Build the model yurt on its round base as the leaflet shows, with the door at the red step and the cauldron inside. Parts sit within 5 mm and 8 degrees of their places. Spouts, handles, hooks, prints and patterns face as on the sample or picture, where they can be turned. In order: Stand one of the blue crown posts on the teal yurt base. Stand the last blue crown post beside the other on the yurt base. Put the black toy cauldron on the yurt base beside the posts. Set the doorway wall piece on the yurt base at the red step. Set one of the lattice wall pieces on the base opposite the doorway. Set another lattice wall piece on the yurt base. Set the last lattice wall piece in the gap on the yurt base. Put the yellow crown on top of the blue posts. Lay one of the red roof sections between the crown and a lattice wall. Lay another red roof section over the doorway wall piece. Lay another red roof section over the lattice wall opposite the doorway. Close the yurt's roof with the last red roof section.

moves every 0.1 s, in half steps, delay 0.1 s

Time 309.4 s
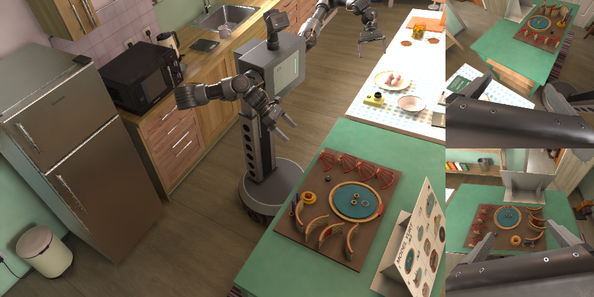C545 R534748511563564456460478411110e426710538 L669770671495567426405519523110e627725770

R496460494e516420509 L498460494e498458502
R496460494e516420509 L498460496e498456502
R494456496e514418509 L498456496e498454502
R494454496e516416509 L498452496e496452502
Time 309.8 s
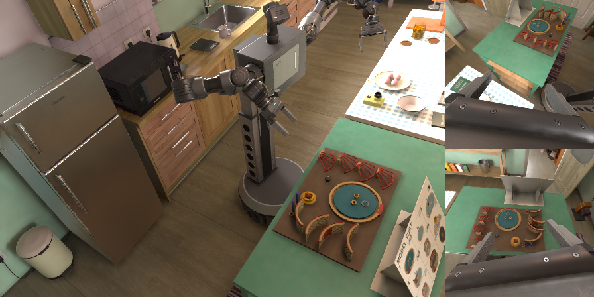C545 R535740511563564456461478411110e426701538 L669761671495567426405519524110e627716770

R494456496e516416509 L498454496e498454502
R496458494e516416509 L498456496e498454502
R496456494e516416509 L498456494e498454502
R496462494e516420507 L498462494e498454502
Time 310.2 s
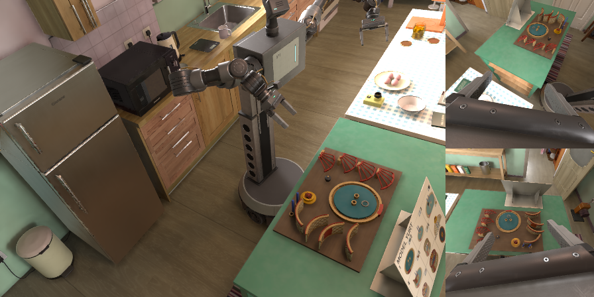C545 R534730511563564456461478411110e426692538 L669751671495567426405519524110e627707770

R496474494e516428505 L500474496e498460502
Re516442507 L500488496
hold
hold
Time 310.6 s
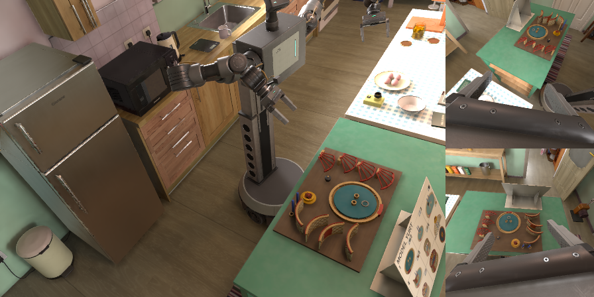C545 R535726511563564456461478411110e426685537 L669747671495567426405519524110e628699770

hold
hold
R494500496
B500500496
B500500490
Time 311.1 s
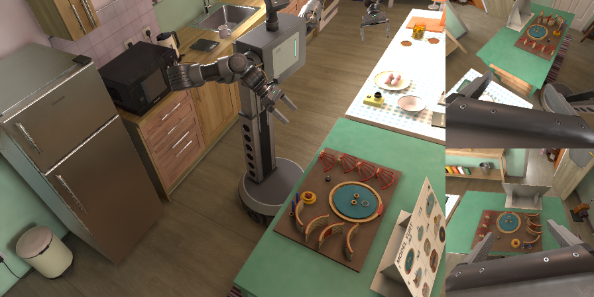C545 R535725511563564456460478411110e426685537 L669747671495567426405519524110e628699770

B500500481
B500500473
R490502492 B500500465
B500500459
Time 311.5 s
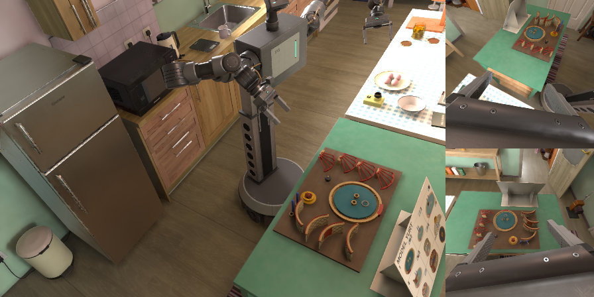C545 R525725510560564452455478414110e420685542 L670747661490567426406519530110e633699764

R490502492 L496498492 B500500453
R492500494 L496500494 B500500446
B500500440
R492500496 B500500435
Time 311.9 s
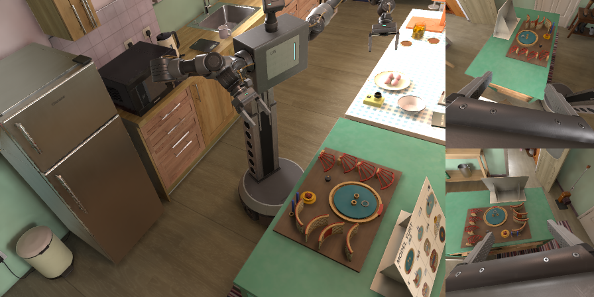C545 R501725511552564443442478422110e404686558 L668747638478567429412519544110e648699746

L498500494 B500500430
B500500426
B500500422
B500500421
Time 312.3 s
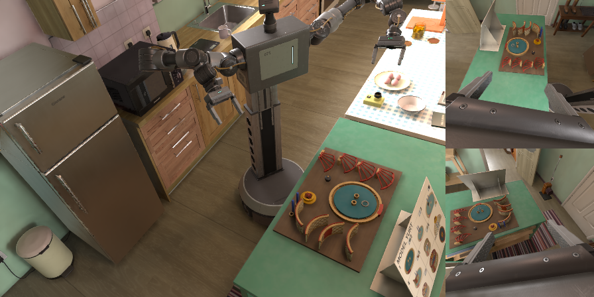C545 R470725519539564433426478436110e385686585 L660747606463567435424519562110e663699717

B500500420
B500500418
B500500416
B500500419
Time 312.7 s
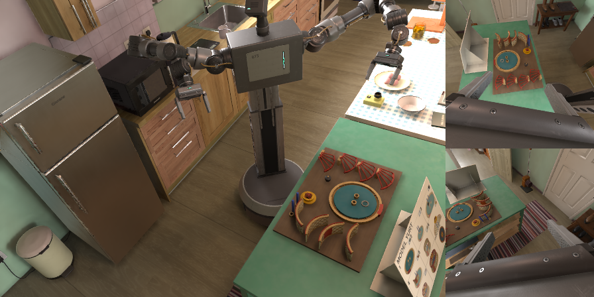C545 R433727534521564426412479457110e373682620 L639746571449567446442519579110e673699680

B500500421
L502500500 B500500423
R490506496 B500500425
B500500430
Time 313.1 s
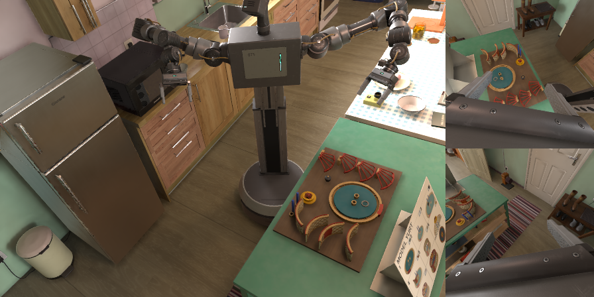C545 R410725559502564423405477479110e369681657 L619747546437566460462518591110e674699642

B500500435
L506500504 B500500439
B500500446
B501500450
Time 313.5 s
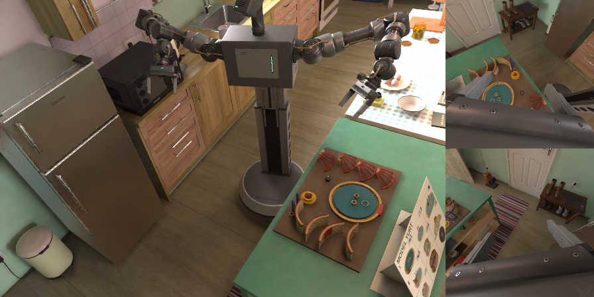C545 R390726583488564424402478498110e372681687 L593746530431567473481519596110e668699612

R514500487 L514510489 B501500456
B500500466
B500500475
L512506498 B500500482
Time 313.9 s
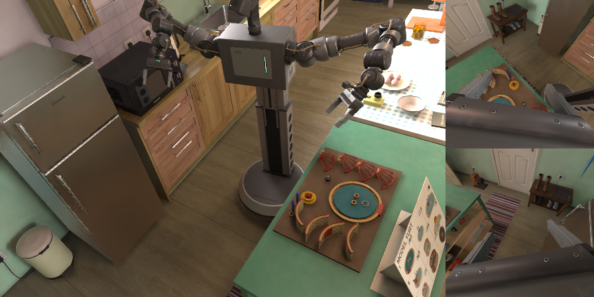C545 R382726599479564426403478510110e379676704 L576746520428567482493519598110e660699593

R508496502 B499500489
R504498500 L506500506 B501500498
L502502500 B509500511
B522501528
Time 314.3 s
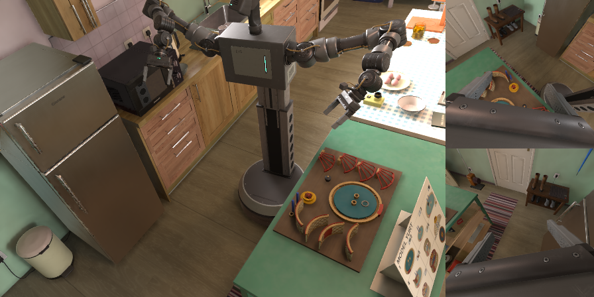C545 R382725603476563426403478512110e381675709 L575746521427567483495519598110e658699588

L495510482 B535501544
R489512472 L489510478 B546502555
R481514477502500498500 B553503563
L482502489 B555503567
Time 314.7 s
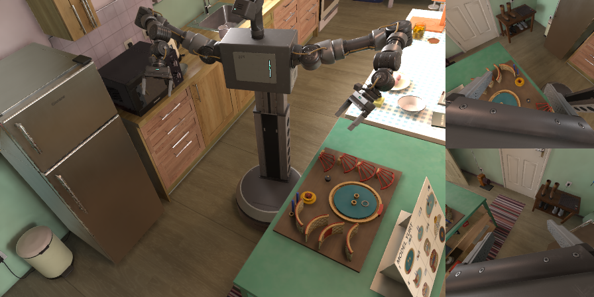C545 R387724568486563424403477498110e368678679 L589747514430566473481519596110e659700590

B554503565
B549503559
R524492505 B541502549
B529501534
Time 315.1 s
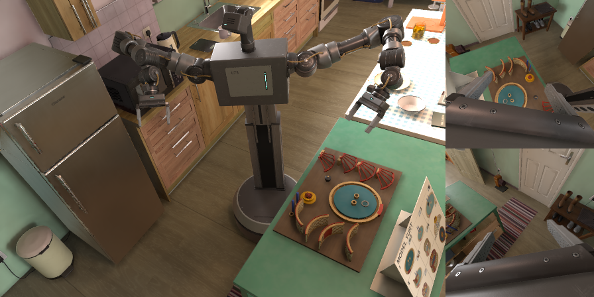C545 R392727520503564423404480479110e359677627 L601746506438568461463519591110e661699599

L531508513 B516501519
R517490515 L514502511
R495498514
L484494503
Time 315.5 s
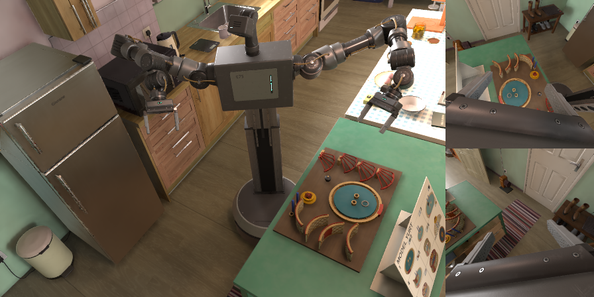C545 R403725511505564423406477474110e359674608 L612747507438566457458518589110e661699602

hold
hold
hold
hold
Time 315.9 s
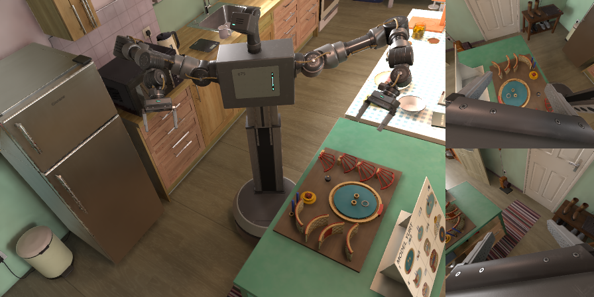C545 R400725511506564423406478475110e357679609 L610746507439567457459519589110e662700599

hold
hold
hold
R522492503
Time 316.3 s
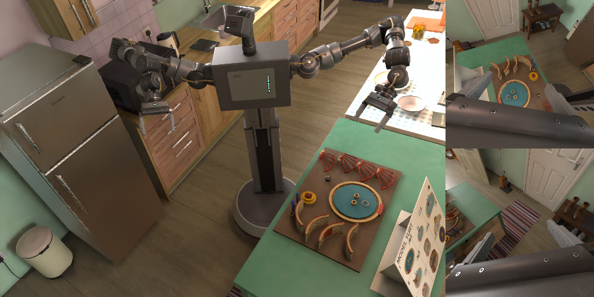C545 R397727511506564423406479475110e358677609 L607746506439567458459519589110e661700600

R524496499 L524510497500498502500
L525512487502494502500
L529512471502488504500
L538512454502480506500
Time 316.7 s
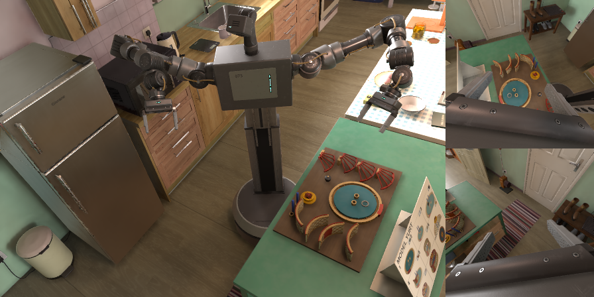C545 R401725512505564423406477475110e359675609 L612747505440567456456518588110e661699601

L552514438502474506500
L563518425504470506500
L569522417504466508500
L573520415502464508500
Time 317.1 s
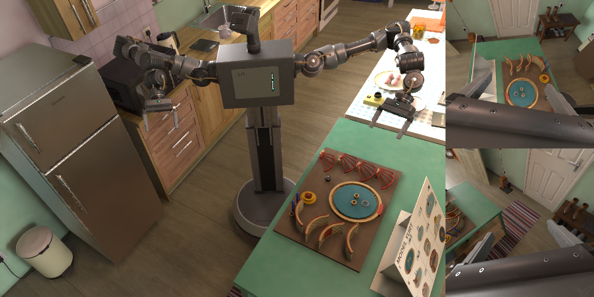C545 R401725512506563423406478475110e357679609 L625750494445564446439513578110e663703595

L577520421502464508500
L581518425500462508500
L587520426500462508500
L591522426498464508500
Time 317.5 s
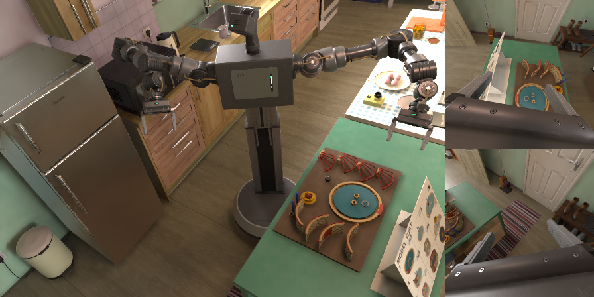C545 R399726511506564423406478475110e356679609 L639753478457562435421508560110e664710587

L593522428498464508500
L589520434498466508500
L574518451498474506500
L555514470498482504500
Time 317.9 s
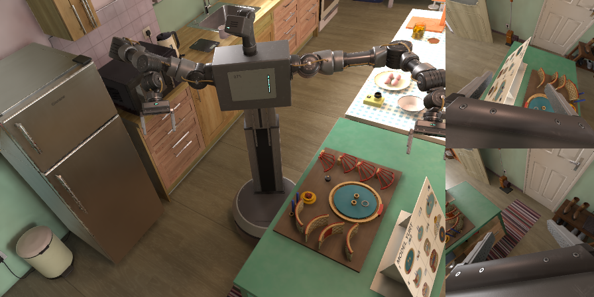C545 R399726510506564423406478475110e358676609 L654756464469560426409503540110e664718579

L537508484498490502500
L520504491
L508502494500498500500
hold
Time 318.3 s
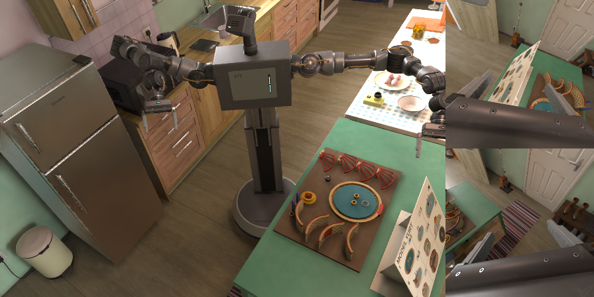C545 R401726512506564423406478475110e359675609 L660758462473558423406502535110e663721575

hold
hold
hold
hold
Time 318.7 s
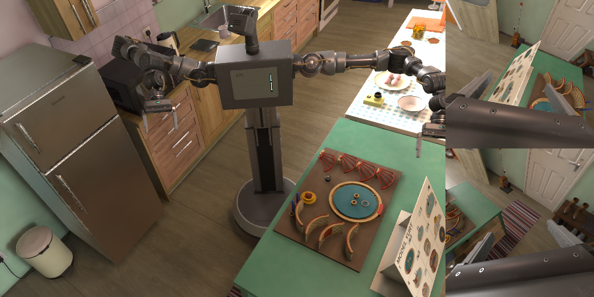C545 R401725511506564423406478475110e358677609 L660758462473558423406502534110e663722575

hold
hold
hold
L490504490500498500460
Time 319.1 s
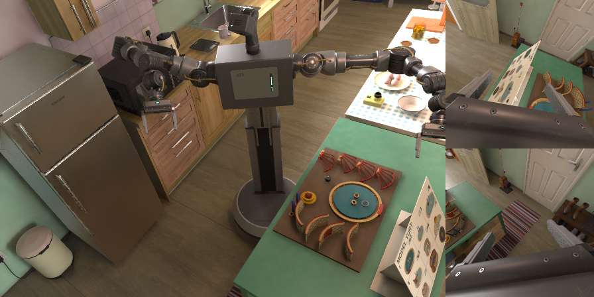C545 R400726511506564423406478475110e357678609 L660757462473559423406502534110e663722574

L476504489500494500460
L449504488502492500460
L425504485504488500460
L405504482504486500460
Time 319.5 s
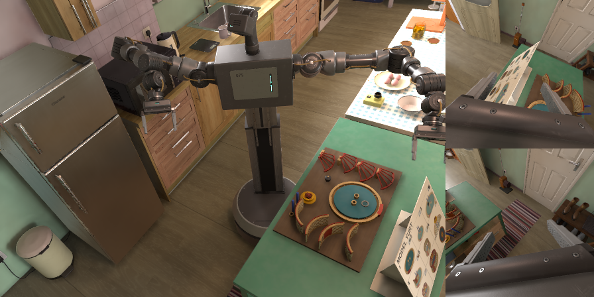C545 R400726511506564423406478475110e357678609 L651757460477559423405502530086e663722575

L395504480504484500460
L393506480504484500468
L393508482504484500500e477544427
L393506484506484500500e468546407
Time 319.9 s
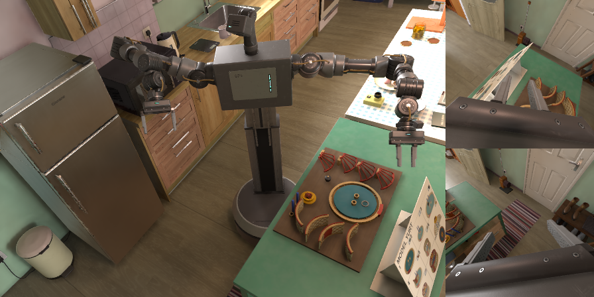C545 R399726511506564423406478475110e358677609 L629758457486562422402502519032e662727568

R508500498500500500500 L395506484504486500500e454540390
R510498500 L397506484504486500500e443524376
L397508484504484502500e433498369
L403510488504484502500e429474375
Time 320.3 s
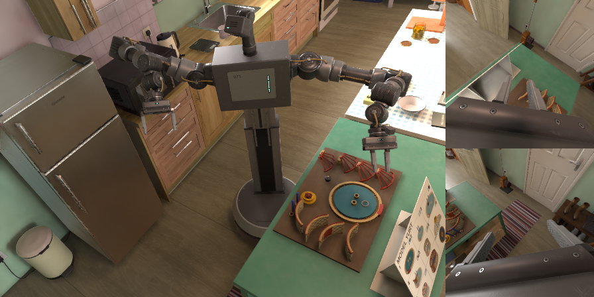C545 R399726511506564423406478475110e359675609 L606758454495564423400501508032e655735551

L410514494504486500500e431448389
L416528505506488500500e432424405
L421546521508486500500e424408407
Re478542513 L431566539508484502500e414404411
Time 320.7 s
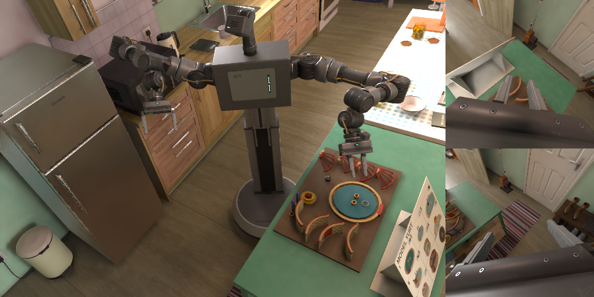C545 R400726511506564423406478474110e359675609 L587761454502566425400501498032e645726533

L438580551508484502500e398408410
L444588556510484502500e372414405
L442584554510484502500e344416400
L442588554510484502500e312434401
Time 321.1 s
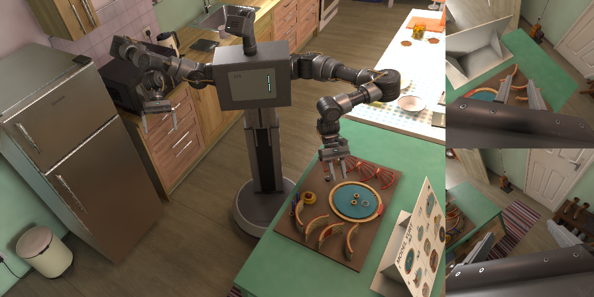C545 R400726511506564423406478475110e359675609 L573776464509569429401500488032e629710518

L440586556510484502500e290452412
L440584556508484502500e273466427
L440586556508484502500e264482447
L440586556508484502500e259498472
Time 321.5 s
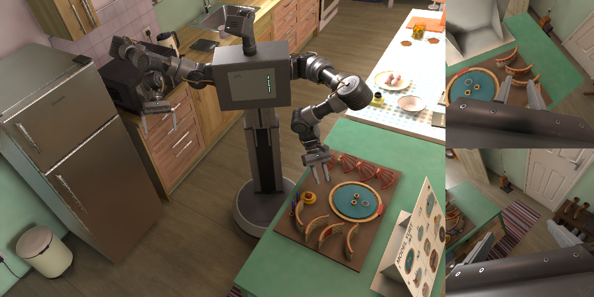C545 R399726511506564423406478474110e359675609 L560793476516573434403501477032e596701502

L438586559508484504500e266512495
L438584559508484504500e294534512
L436582559508484504500e339556518
L438580557508484504500e371568523
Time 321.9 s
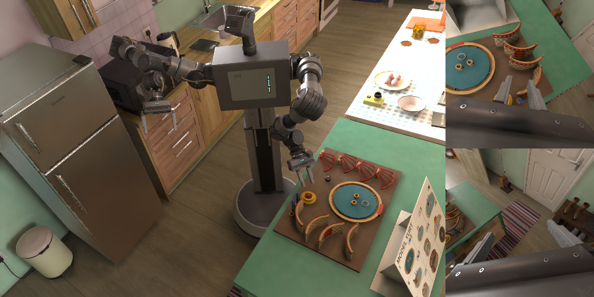C545 R400726511506564423406478474110e359675609 L547809488521576439406500467032e555705499

L444574552508486504500
L458560540506490502500
L473540527504494502500
L487522515502496502500
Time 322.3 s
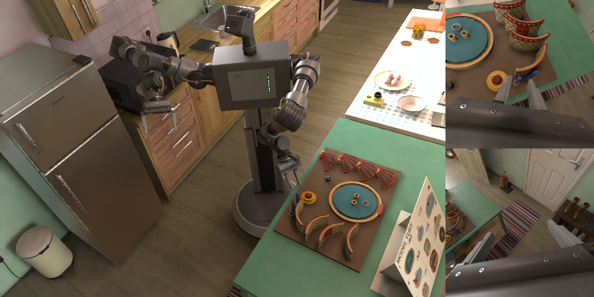C545 R400726511506564423406478474110e359675609 L536823497526579445409501459032e537719502

L496512506
hold
hold
hold
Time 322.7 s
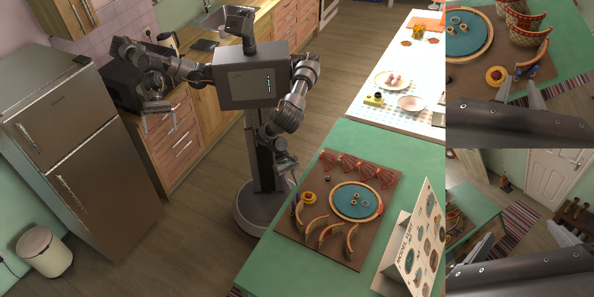C545 R400726511506564423406478474110e359675609 L534824499526580446410500457032e534722503

hold
L502502500
hold
L502506498
L504512496
L508520492
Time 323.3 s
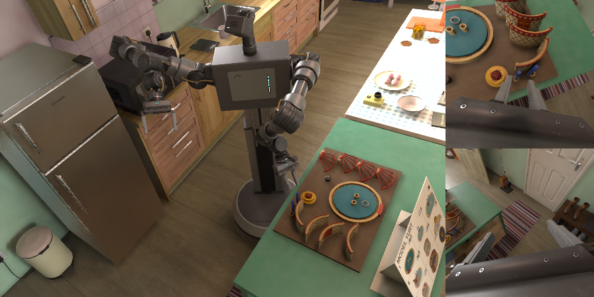C545 R400726511506564423406478474110e359675609 L534825499526580446410500457032e535722503

L511530486
L513536483
L513540481
L513540481
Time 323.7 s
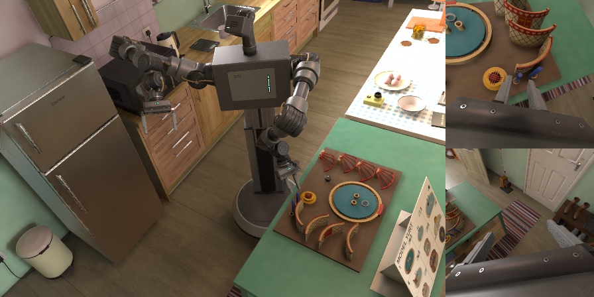C545 R400726511506564423406478474110e359675609 L536830496526580446410500457032e537726502

L511536482e516536497
L509532484e516534497
L509526484
L508520488
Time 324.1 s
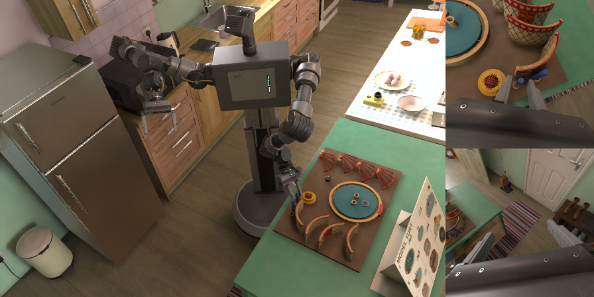C545 R400726511506564423406478474110e359675609 L538837492526580446410500457032e543733500

L506514492
L504510496
hold
hold
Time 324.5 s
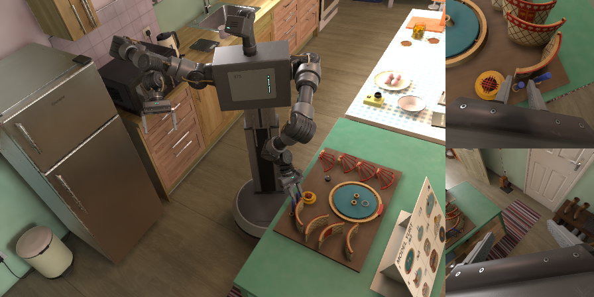C545 R400726511506564423406478474110e359675609 L539839491526580446410500457032e545735500

L502502500500500500468
hold
hold
hold
hold
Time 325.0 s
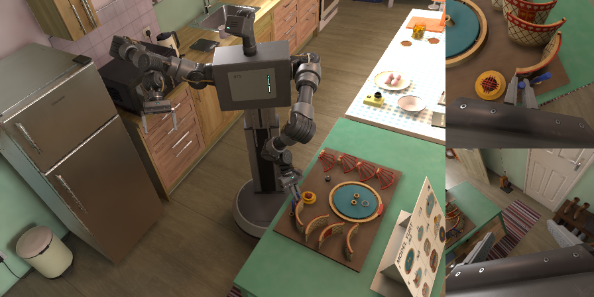C545 R400726511506564423406478474110e359675609 L539839491526580446410500457010e545735500

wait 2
L502494500
L504480500
L506456498
L508436498
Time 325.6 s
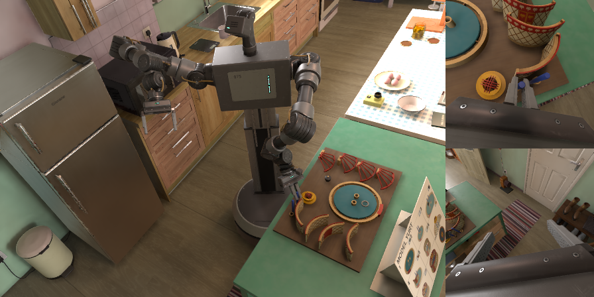C545 R400726511506564423406478474110e359675609 L539837491526580446410500457010e545733500

L516420497
L528416497
L548430492
L568454489500498500500e530446499
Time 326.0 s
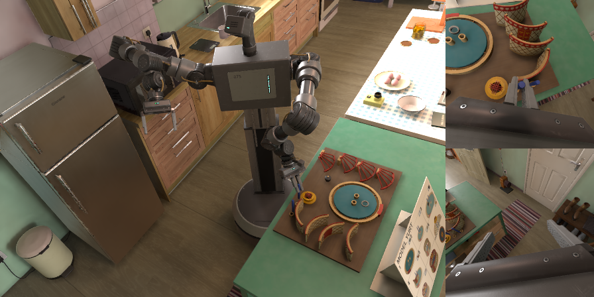C545 R400726511506564423406478474110e359675609 L541822491526580446409500458010e549719498

L590486486500496500500e552472494
L605510484500496500500e570498493
L613524483e590510494
L615528483500498502500
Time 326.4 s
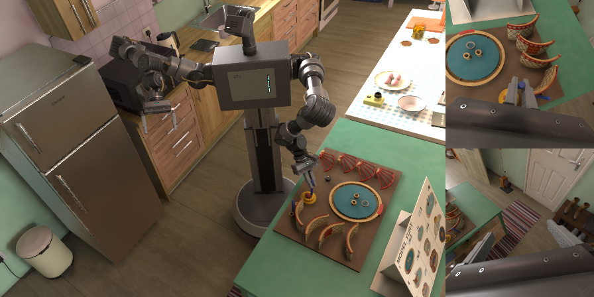C545 R400726511506564423406478474110e359675609 L558816489527580446410500456010e565713497

L615528483500496502500e620518509
L615528483500496500500e647534526
L615530481500496500500e666546549
L613532483e669552571
